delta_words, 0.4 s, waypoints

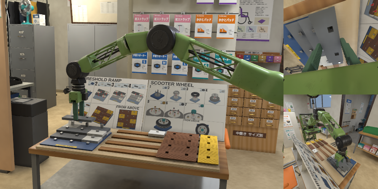R -307 389 1384, 0 100 0, 23 0 97, 55. Base. Camera 478, 1 19 98, 100 -3 0

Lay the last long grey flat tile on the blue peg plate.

R down 2 tipaway 0 close 9
